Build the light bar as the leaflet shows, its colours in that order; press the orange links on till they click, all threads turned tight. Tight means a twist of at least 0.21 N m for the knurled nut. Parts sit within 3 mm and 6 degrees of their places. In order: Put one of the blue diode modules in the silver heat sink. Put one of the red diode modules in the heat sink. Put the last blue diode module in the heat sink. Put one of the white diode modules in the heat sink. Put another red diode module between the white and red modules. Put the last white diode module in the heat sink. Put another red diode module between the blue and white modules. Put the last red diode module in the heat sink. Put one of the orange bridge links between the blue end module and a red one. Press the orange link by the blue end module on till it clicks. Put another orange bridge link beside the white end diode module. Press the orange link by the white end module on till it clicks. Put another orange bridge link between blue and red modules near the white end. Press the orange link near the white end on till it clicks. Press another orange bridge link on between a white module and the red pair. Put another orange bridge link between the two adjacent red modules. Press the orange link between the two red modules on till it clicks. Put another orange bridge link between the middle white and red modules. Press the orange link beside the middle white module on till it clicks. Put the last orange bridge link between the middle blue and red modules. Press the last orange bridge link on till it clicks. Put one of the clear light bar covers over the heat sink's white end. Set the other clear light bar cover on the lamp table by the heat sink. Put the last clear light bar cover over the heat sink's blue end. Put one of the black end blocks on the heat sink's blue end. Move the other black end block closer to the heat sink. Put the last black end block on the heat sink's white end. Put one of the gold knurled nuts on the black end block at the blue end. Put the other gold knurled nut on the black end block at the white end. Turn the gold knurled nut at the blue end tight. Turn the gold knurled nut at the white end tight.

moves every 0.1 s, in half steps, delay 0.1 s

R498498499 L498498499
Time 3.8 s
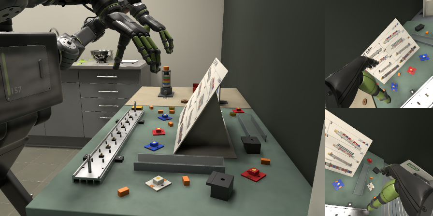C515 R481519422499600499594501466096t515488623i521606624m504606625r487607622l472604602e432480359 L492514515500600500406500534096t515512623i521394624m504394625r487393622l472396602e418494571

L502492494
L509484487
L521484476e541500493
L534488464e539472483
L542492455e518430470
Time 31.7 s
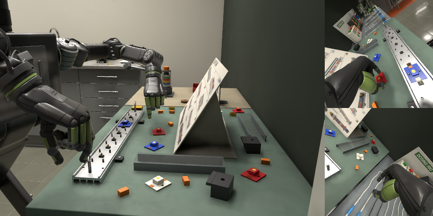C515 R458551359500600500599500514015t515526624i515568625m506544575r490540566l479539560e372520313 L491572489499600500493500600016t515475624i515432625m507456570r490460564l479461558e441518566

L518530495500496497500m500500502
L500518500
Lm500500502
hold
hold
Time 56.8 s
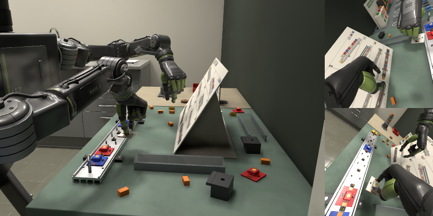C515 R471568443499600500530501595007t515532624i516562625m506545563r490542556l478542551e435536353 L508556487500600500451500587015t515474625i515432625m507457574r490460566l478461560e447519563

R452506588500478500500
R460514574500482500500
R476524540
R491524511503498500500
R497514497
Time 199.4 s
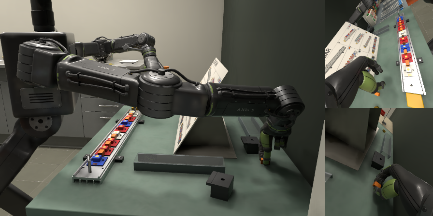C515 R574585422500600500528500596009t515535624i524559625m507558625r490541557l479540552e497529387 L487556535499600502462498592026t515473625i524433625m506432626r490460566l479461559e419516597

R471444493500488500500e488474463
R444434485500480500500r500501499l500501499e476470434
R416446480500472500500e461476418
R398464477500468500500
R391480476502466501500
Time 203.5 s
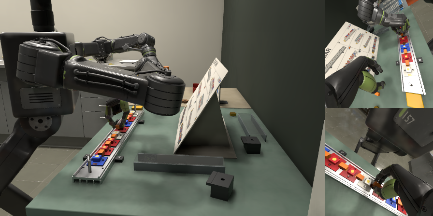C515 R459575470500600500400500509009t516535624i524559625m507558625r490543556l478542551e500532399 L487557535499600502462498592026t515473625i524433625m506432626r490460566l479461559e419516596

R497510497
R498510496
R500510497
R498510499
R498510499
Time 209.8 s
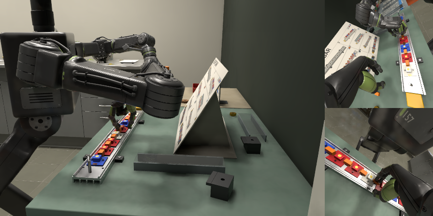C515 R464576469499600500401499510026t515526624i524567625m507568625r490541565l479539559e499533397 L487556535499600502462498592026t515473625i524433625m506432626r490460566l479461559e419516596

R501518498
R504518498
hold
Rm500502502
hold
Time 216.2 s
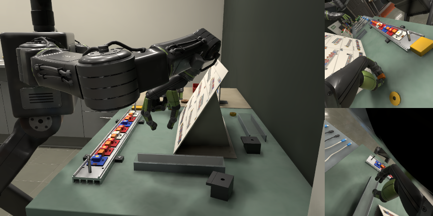C515 R499554410502600500401502511026t515526624i524567626m506567625r490540566l479539559e478515355 L509579547500600500524500597008t515464624i523440625m506441625r490460559l479460553e447528581

L443462432500548500500r500499498l500499498
L438478428500552500500
L440488429500552500500
L442494430500552500500r500498499e523500480
L443496429500554500500e528500474
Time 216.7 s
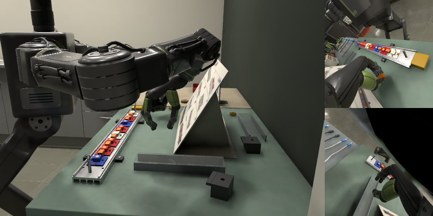C515 R499554410502600500401502511026t515526624i524567626m506567625r490540566l479539559e478515355 L495570528500600501564499577008t515464624i523440625m506441625r490458556l478458551e450525580

L442496430499554502500e535500467
L442498430499554502500
L440498429500554500500
L441500427500552500500
L440498426500550500500e544488443
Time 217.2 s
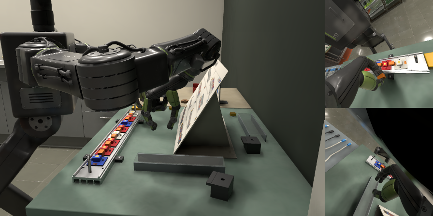C515 R499554410502600500401502511026t515526624i524567626m506567625r490540566l479539559e478515355 L480570508501600500594499535008t515464624i523441625m506441625r490457555l478458551e459525570

R499498502 L438500425500550500500e547476435
L440506429500544500500e541492432
L445512436499534502500e533508435
L466522460499520502500e518516458
L488526487499508502500e506518481
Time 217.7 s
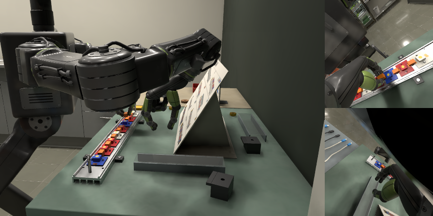C515 R499554410502600500401502511026t515526624i524567626m506567625r490540566l479539559e478515355 L464572488500600500600500492008t515464624i523441625m506441625r490457555l478458551e470523552

L497516500499502502500
L497504503
hold
hold
hold
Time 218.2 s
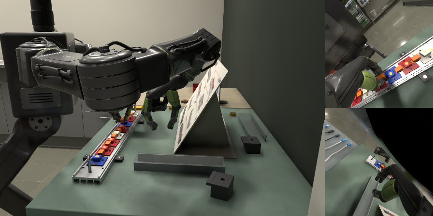C515 R499554410502600500401502511026t515526624i524567626m506567625r490540566l479539559e478515355 L462575486500600500599500488008t515464624i523441625m506441625r490457555l478458551e471526550

L499502502500502500500
L499504504500506500500
L497506503
L496508502
L497510500
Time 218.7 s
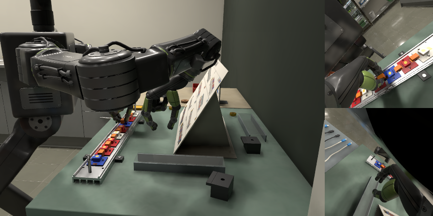C515 R499554410502600500401502511026t515526624i524567626m506567625r490540566l479539559e478515355 L462577486500600500599500485008t515464624i523441625m506441625r490457555l478458551e471526550

L499510502
L499510502
L499510502
L499508502
L496508502
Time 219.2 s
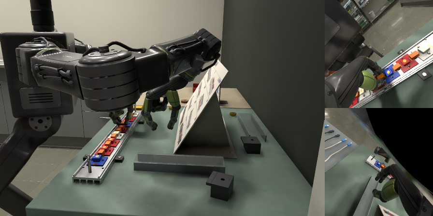C515 R499554410502600500401502511026t515526624i524567626m506567625r490540566l479539559e478515355 L463580486500600500599501486008t515464624i523441625m506441625r490457555l478458551e471528549

L496510502
L499498502
L499496502t501479492i499509497
hold
hold
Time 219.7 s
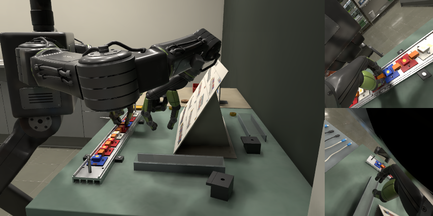C515 R499554410502600500401502511026t515526624i524567626m506567625r490540566l479539559e478515355 L463580486500600500599500486008t515465624i523441625m506441625r490457555l478458551e471529549

hold
hold
L496500502498496499500t501484495i499507498m499508497
L499500502498492499500t500495498i500502499m500503499
L507500501500494500500t500501500i500499500m500499500
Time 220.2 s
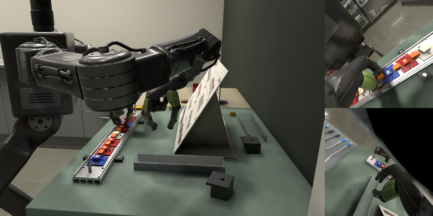C515 R499554410502600500401502511026t515526624i524567626m506567625r490540566l479539559e478515355 L462580486500600500599500488009t515465625i524441625m506441625r490457555l478458551e471529550

L514500499t500503500i500497500m500497500
L513500498t500505500i500496500m500496499
Lt500508500i499494499m500495499r500502504l500501504
L502498501i499495499m500496499l500501503
L495496503i499496499r500502507l501502505
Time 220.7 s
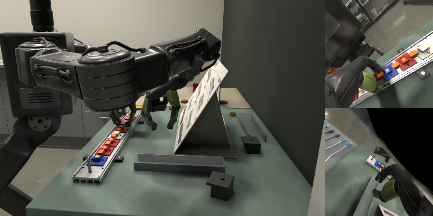C515 R499554410502600500401502511026t515526624i524567626m506567625r490540566l479539559e478515355 L464580486499600500599501489024t515471624i524432625m507432625r490458558l478459553e471529550

L493488502i500498500r500500504l500500503
L496480502i500502501m500501500r500500502l500500503
L504476501i500503501r500500502l500500502
L513480501
L514494499m500501500r500500502l501500502
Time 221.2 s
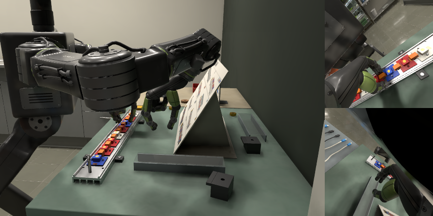C515 R499554410502600500401502511026t515526624i524567626m506567625r490540566l479539559e478515355 L465576486500600500599500489026t515473624i523432626m506432625r490459563l478460557e471527550

L510506501r500500502
L504512501l500500501
L500512500r500501501l500501501
L499514502
L499516502
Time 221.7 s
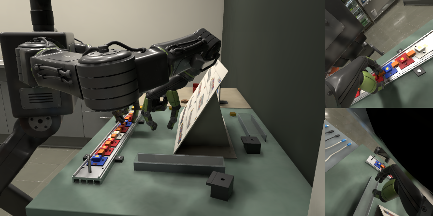C515 R499554410502600500401502511026t515526624i524567626m506567625r490540566l479539559e478515355 L467577486499600500599501489025t515473624i524433625m506433625r490460566l478461559e471527549

L500516500
Lm500499501
hold
Lm500498501
R499496502500502500500t500494500i500506500m500506500 L502512501
R503492503500508500500t500482500i500518500m500518500 L502502501i501499501
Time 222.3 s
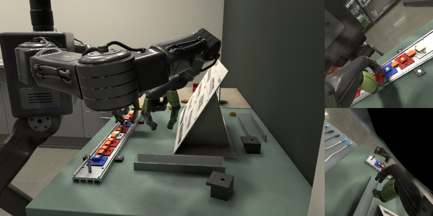C515 R499554410502600500401502511026t515526624i524567626m506567625r490540566l479539559e478515355 L467577486498600500599502489025t515473624i524433625m506434625r490460566l478461560e471528549

R510488506500518500500t500478500i500522500m500522500 L500484503498496496500m500498502
R522488511500536500500 L499458507500478497500m500499501e496470520
R529492515500552500500t500492500 L498434511500460497500i500501500m500501500
R532500515500562500500 L503430521500448497500m500501499
R531510514500564500500 L508436531498442499500
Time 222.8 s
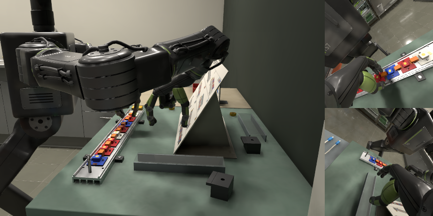C515 R504552412501600500407501536071t515504624i524590626m507590625r490540566l479539559e478515355 L468569487500600500600500505026t515473624i524432626m506432626r490460566l478461560e470523553

R525520511500566500500 L511448539500440500500
R516528509501568498500 L513458546500440500500e454474568
R509532505500566497500 L516470549500440500500
R503534503501566498500e455498466 L516476551500440500500
R503538503501566498500 L518484556500438500500
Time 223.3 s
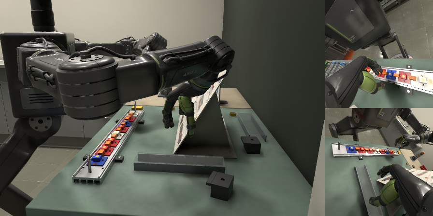C515 R510559415500600499447501585072t515503624i524590626m507590625r490540566l479539559e470517349 L472556497501600501581499559026t515473624i524433626m506432625r490460566l478461560e458516572

R503538503501566498500 L519490557501438498500
R500542503501564498500 L521496555501438498500
R499542502501556498500 L519496554500438500500e434494546
R497536500500536500500 L519498557500438500500e431494543
R497528500500514500500 L521498558501440498500e430492537
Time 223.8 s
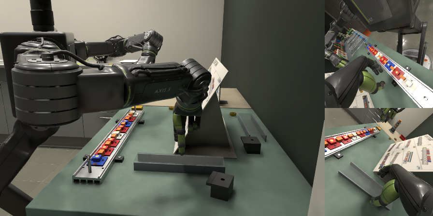C515 R511570415500600500505500600072t515503624i524590626m507591625r490540566l479539559e458517342 L478554513500600501534499594026t515473624i524433626m506432625r490460566l478461560e440515587

R499516502 L522500559501442498500
L523498562500440500500
L521500564498444499500
L521506561500452497500
L514512542501466498500
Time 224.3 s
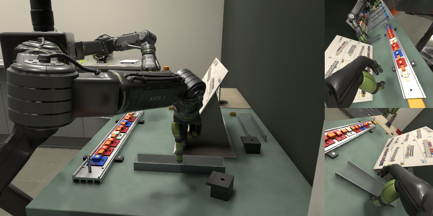C515 R511575415500600500511500599072t515503624i524590626m507591625r490540566l479539559e457518341 L484554528499600501482498598026t515473624i524433626m506432625r490460566l478461560e422514596

L507514522502480501500
L502508510500492500500
L500502503
L498498499501500498500
hold
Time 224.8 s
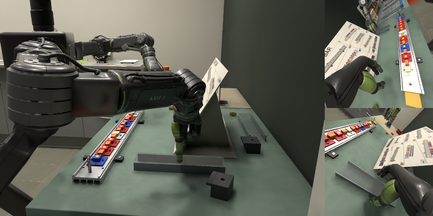C515 R511574415500600500511500599072t515503624i524590626m507591625r490540566l479539559e457518341 L487557536499600501460499592026t515473624i524433626m506432625r490460566l478461560e417515597

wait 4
L498498499
hold
hold
hold
R497500503
R496506505
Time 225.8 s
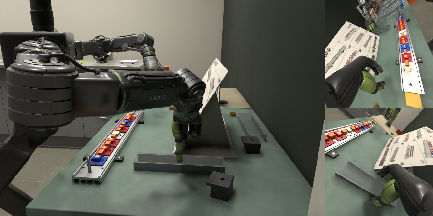C515 R511574415500600500511500599072t515503624i524590626m507591625r490540566l479539559e457518341 L487556536499600502460498592026t515473624i524433626m506432625r490460566l478461560e417515597

R496514507
R496518507501500498500
R497522503
R497522500
R497516500
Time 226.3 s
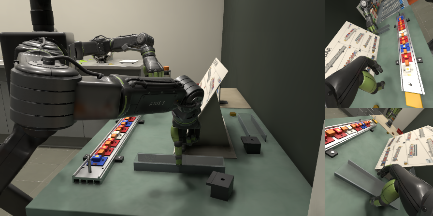C515 R511579417500600500511500599072t515503624i524590626m507591625r490540566l479539559e458519342 L487556536499600502460498592026t515473624i524433626m506432625r490460566l478461560e417515597

R498510499
hold
R499500502
hold
R497498500
